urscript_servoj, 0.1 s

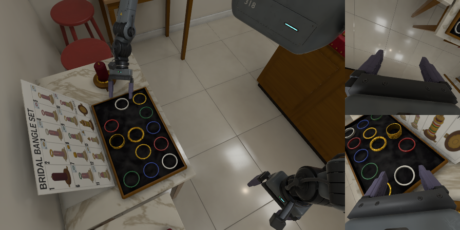R joints 34 72 -88 92 3 11 -124, 432 -356 64, 54 52 -66, 69 -72 0, 80. L joints 85 68 -100 122 -75 -10 -45, 376 326 228, 3 -4 -100, -12 -99 3, 94. Torso joints 633. Base. Camera 643 169 829, -37 -33 -87, -73 68 5
servoj([0.5864, 1.2595, -1.5437, 1.6128, 0.0584, 0.1924, -2.1671]) # right
rq_move(37) # right
servoj([1.4786, 1.1943, -1.7480, 2.1209, -1.3161, -0.1663, -0.7872]) # left
rq_move(0) # left
set_torso([0.633])
set_base([0.000, 0.000, 0.0000])

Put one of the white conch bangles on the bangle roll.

servoj([0.5852, 1.2367, -1.5429, 1.5906, 0.0593, 0.1910, -2.1668]) # right
servoj([1.4793, 1.1953, -1.7477, 2.1202, -1.3168, -0.1656, -0.7883]) # left
set_base([0.000, 0.000, 0.0004])
